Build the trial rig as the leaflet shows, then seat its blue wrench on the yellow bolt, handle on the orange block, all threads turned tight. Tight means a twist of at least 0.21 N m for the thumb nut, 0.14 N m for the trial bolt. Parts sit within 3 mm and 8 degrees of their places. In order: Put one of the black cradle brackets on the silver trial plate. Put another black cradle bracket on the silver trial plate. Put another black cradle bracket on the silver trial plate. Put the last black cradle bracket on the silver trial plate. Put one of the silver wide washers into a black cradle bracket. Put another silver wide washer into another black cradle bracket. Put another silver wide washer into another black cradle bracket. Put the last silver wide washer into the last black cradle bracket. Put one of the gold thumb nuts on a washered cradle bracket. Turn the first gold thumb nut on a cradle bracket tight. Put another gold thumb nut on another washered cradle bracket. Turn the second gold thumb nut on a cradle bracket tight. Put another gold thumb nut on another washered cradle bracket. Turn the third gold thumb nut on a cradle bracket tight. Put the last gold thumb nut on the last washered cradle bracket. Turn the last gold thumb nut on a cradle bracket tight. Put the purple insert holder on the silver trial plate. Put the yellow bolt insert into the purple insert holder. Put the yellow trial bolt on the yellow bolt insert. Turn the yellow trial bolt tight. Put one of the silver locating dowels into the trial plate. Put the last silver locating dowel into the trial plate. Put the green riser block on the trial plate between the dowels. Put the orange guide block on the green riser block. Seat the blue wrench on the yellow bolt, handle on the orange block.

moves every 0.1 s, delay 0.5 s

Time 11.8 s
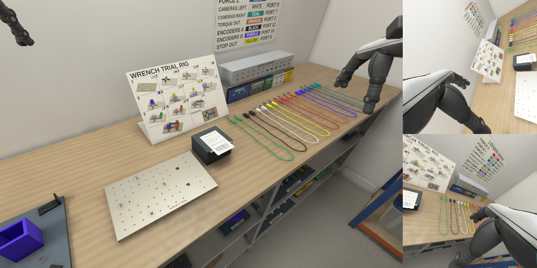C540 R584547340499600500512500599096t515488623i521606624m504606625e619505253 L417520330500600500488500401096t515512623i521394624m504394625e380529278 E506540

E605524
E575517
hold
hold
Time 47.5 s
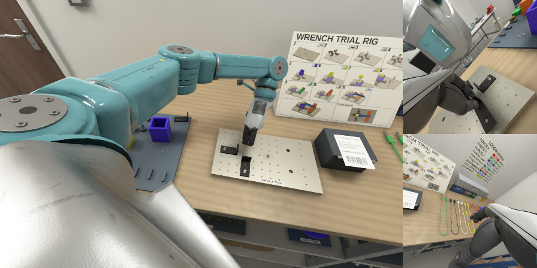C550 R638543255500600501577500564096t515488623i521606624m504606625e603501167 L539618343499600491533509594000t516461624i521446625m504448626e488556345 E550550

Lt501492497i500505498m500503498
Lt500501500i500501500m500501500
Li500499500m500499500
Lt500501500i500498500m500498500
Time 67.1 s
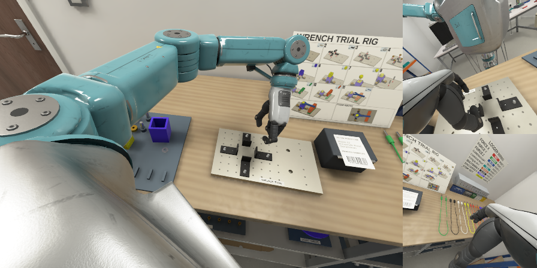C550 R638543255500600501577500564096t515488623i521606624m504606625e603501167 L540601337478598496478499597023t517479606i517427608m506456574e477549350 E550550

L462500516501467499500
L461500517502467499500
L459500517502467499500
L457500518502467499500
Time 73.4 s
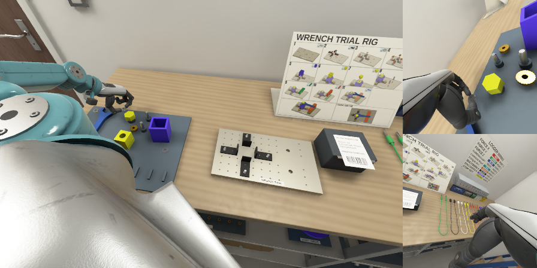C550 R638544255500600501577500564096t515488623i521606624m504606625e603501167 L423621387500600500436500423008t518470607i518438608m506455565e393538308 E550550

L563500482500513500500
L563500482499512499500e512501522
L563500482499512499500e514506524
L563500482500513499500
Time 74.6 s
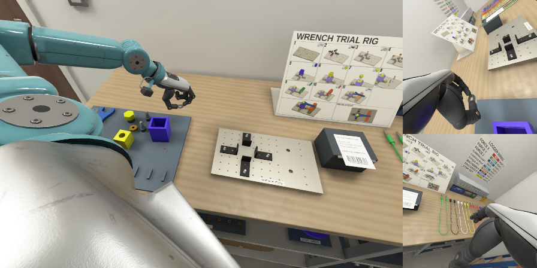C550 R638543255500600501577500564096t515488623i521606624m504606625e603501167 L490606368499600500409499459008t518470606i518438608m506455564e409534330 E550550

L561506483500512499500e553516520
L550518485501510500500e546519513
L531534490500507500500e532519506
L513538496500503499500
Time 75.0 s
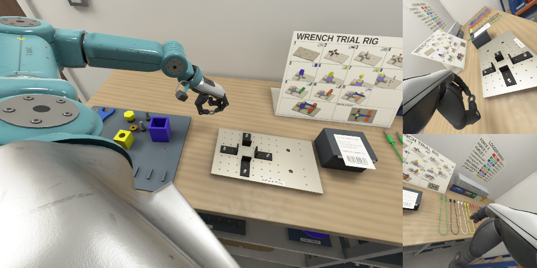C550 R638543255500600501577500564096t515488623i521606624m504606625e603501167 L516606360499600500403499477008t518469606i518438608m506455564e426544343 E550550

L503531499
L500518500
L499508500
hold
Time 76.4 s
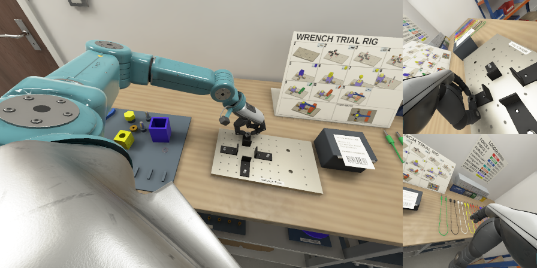C550 R638544255500600501577500564096t515488623i521606624m504606625e603501167 L541623353500600500400500494008t518469606i518438608m506455564e448555349 E550550

hold
hold
L500500500t499498499i500504499
Lt500499500i500501500
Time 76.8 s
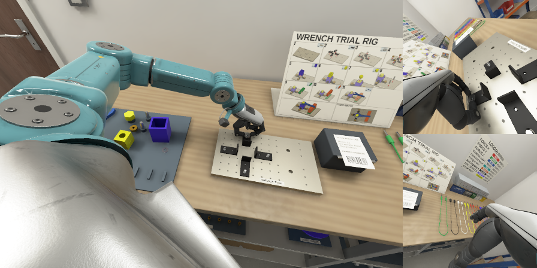C550 R638544255500600501577500564096t515488623i521606624m504606625e603501167 L541625353500600500400500494008t518469606i518438608m506455564e448556349 E550550

Lt500501500i500499500
Lt500502500i500498500
Lt500503500i500497500
Lt500503500i500497500
Lt499505500i499493500m500500502
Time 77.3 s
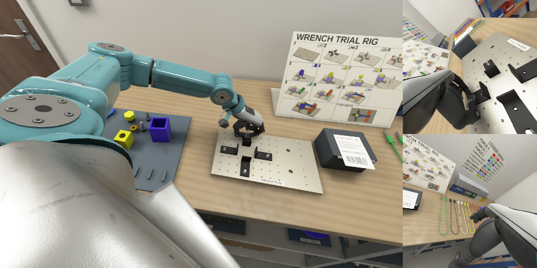C550 R638544255500600501577500564096t515488623i521606624m504606625e603501167 L541625353500600500400500494008t517470607i518438608m506455564e448556349 E550550

Lm500501505
Lm500501507
Lm500500506
Lm500500505
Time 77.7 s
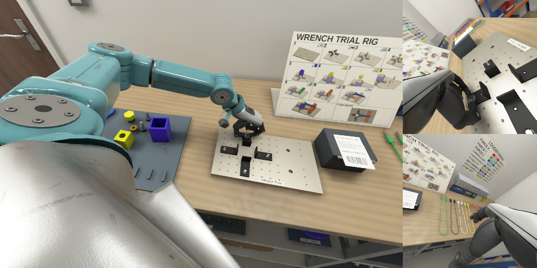C550 R638544255500600501577500564096t515488623i521606624m504606625e603501167 L541625353500600500400500494011t517472607i518436608m506455564e448556349 E550550

hold
L500499500
hold
L500499500
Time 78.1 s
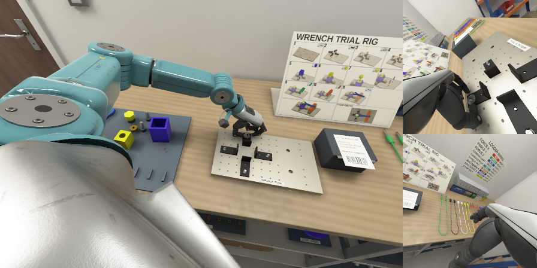C550 R638544255500600501577500564096t515488623i521606624m504606625e603501167 L541625353500600500400500494018t517476607i517429608m506456570e448556349 E550550

L500499500
hold
hold
hold
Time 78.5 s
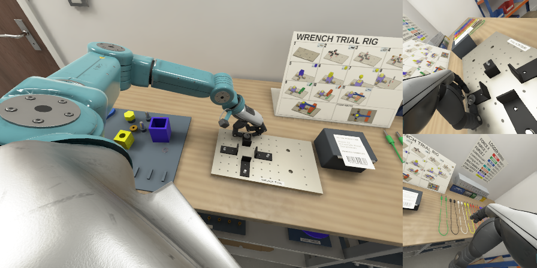C550 R638544255500600501577500564096t515488623i521606624m504606625e603501167 L541625353500600500400500494019t517476607i517429608m506456574e448556349 E550550

L500488500
L500474500
L498458501
L492450502500499500500
L474455506500495500500
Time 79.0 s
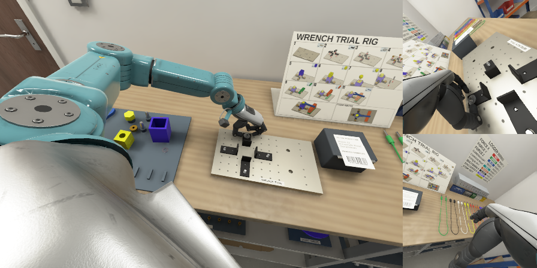C550 R638544255500600501577500564096t515488623i521606624m504606625e603501167 L541625353500600500400500494019t517476607i517429608m506456574e448556349 E550550

L455467511500491501500
L443483515500488501500
L438495516500487500500
L436500516499486500500
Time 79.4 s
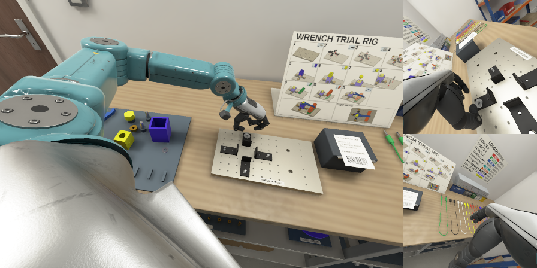C550 R638544255500600501577500564096t515488623i521606624m504606625e603501167 L541612354500600500400500494019t517476607i517429608m506456574e444550349 E550550

L435500516499486500500
L435500516500487501500e458480464
L436500516500487501500e465483464
L437500516500487500500e469485463
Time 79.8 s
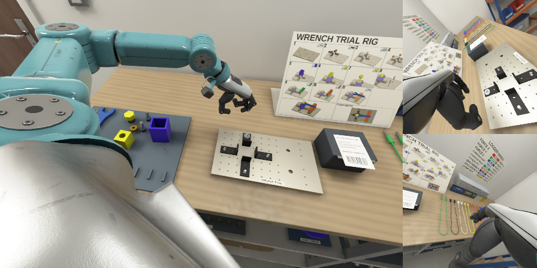C550 R638544255500600501577500564096t515488623i521606624m504606625e603501167 L521600359500600501402500480019t517476607i517429608m506456574e424542342 E550550

L436500516500487500500e473487463
L435501515500487501500
L436500516500486501500
L436500516499486500500
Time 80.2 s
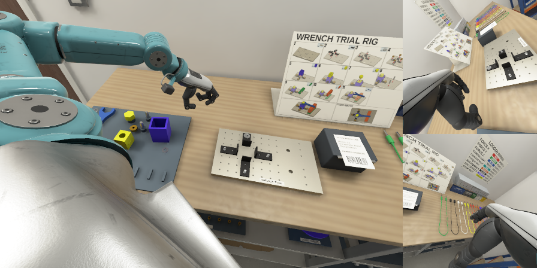C550 R638543255500600501577500564096t515488623i521606624m504606625e603501167 L493600366500600500408500461019t517476607i517429608m506456574e405533327 E550550

L436500516499487500500
L436500516500487501500
L436500516500487501500
L436500516500486500500
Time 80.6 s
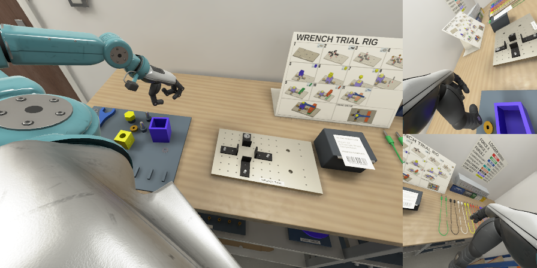C550 R638544255500600501577500564096t515488623i521606624m504606625e603501167 L466601372500600500418500443019t517476607i517429608m506456574e395528311 E550550

L436500516500486500500
L436500516500487501500
L437502516500487501500
L441512515500487501500
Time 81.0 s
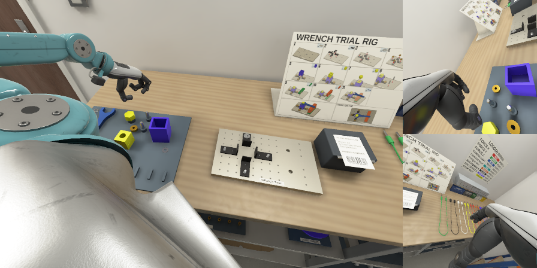C550 R638544255500600501577500564096t515488623i521606624m504606625e603501167 L439601379500600500431500428019t517476607i517429608m506456574e391529302 E550550

L448525513500489501500
L467539509501493501500
L486546505501497501500
L496539502
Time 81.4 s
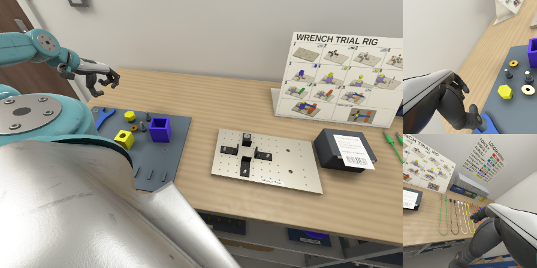C550 R638544255500600501577500564096t515488623i521606624m504606625e603501167 L411601386500600500446500416019t517476607i517429608m506456574e390534299 E550550

L500526501
L500513500
hold
hold
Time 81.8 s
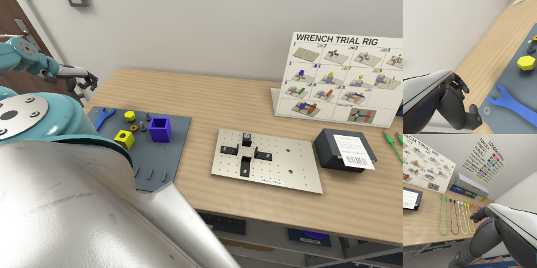C550 R638544255500600501577500564096t515488623i521606624m504606625e603501167 L393613391500600500458500409019t517476607i517429608m506456574e392544304 E550550

hold
L501508498500499500500
L501516496500499499500
L500517497
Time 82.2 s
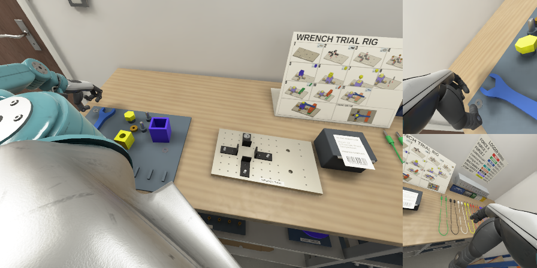C550 R638544255500600501577500564096t515488623i521606624m504606625e603501167 L392623391500600500458500409019t517476607i517429608m506456574e393548305 E550550

L499512499
L500506500
L500502500
hold
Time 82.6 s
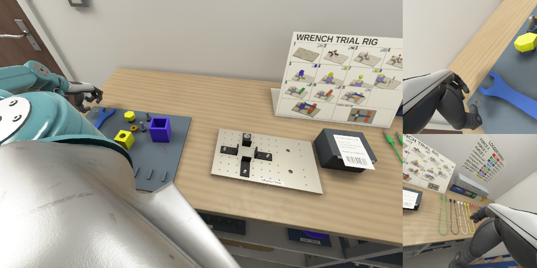C550 R638544255500600501577500564096t515488623i521606624m504606625e603501167 L393626390500600500459500409019t517476607i517429608m506456574e393550305 E550550

hold
Lt501495500i500505501
hold
Li501505500
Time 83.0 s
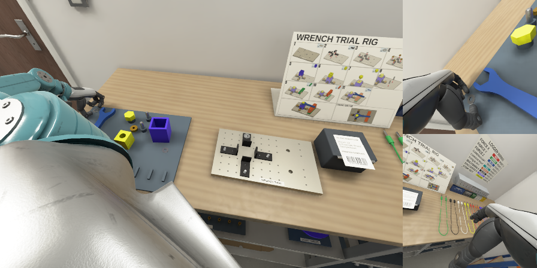C550 R638544255500600501577500564096t515488623i521606624m504606625e603501167 L393629390500600500459500409018t517476607i517429607m506456574e393552305 E550550

Li501506500
Lt500499500
Lt500499500i500505500
Lt500498500i500505500
Lt500497500i500505500
Lt500500499i500501499
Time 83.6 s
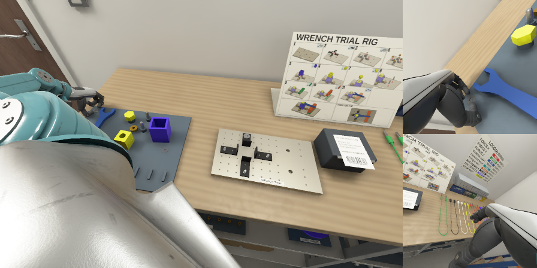C550 R638544255500600501577500564096t515488623i521606624m504606625e603501167 L393629390500600500459500409012t517472607i517434608m506456574e393552305 E550550

Lt500498498i500503498m500500499
Lt501497498i501503498m500500497
Li501504499
Lm500500497
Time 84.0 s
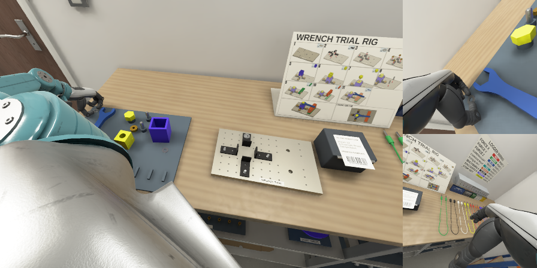C550 R638544255500600501577500564096t515488623i521606624m504606625e603501167 L393629390500600500459500409008t517471607i518438608m506456574e393552305 E550550

Lt500497498m500500497
Lm500500497
hold
Lm500500497
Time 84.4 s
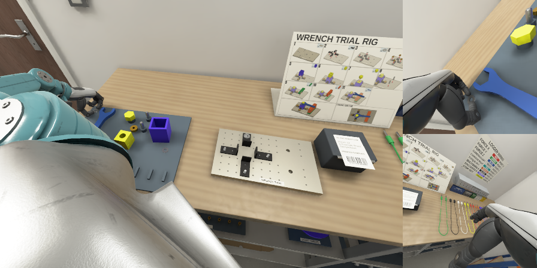C550 R638544255500600501577500564096t515488623i521606624m504606625e603501167 L393629390500600500459500409008t518470607i518438608m506456572e393552305 E550550

L501499500
L501495500
L500490500m500499498
L499485500
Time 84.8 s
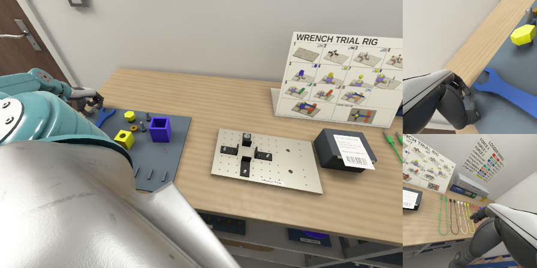C550 R638544255500600501577500564096t515488623i521606624m504606625e603501167 L392629390500600500459500409008t518470607i518438608m506456568e393552305 E550550

L500477500
L500466500
L510460503
L527461509
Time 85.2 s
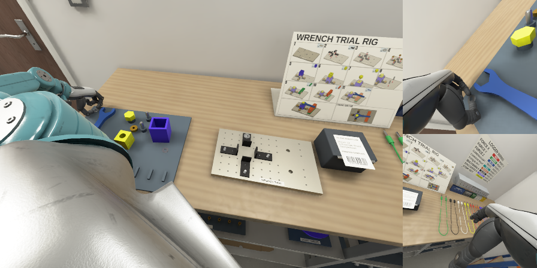C550 R638544255500600501577500564096t515488623i521606624m504606625e603501167 L393627390500600500459500409008t518470607i518438609m506456566e393550305 E550550

L544471515
L556486520
L561497521500501500500
L563501519
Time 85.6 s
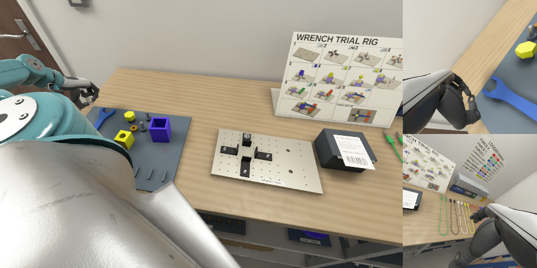C550 R638544255500600501577500564096t515488623i521606624m504606625e603501167 L394614390500600500459500409008t518469606i518438609m506455565e391542302 E550550

L564501517
L565500515
L565500513
L565500511500500500500t499498499i500505497
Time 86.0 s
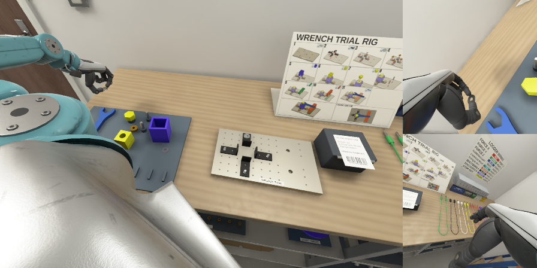C550 R638544255500600501577500564096t515488623i521606624m504606625e603501167 L416606398500600500458500409008t518469606i518438609m506455565e394533310 E550550

L564500507
L565500503
L565500498
L565500493
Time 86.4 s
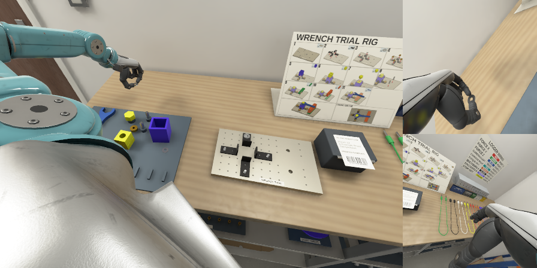C550 R638544255500600501577500564096t515488623i521606624m504606625e603501167 L443606404500600500458500409008t518469606i518438609m506455565e403531323 E550550

L564499486
L562499480501501499500
L559500474
L557500469
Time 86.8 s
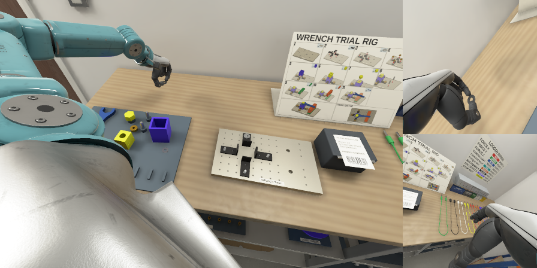C550 R638544255500600501577500564096t515488623i521606624m504606625e603501167 L471606405500600499458499409008t518470607i518438608m506455565e412536334 E550550

L554500464
L552500459e532510514
L548500455499501500500
L545500453
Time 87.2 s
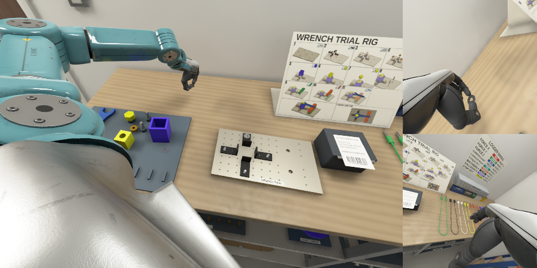C550 R638544255500600501577500564096t515488623i521606624m504606625e603501167 L498606397500600500457500410008t518470607i518438608m506455565e423543341 E550550

L542501450
L541501449
L540500448
L538500446e549511502
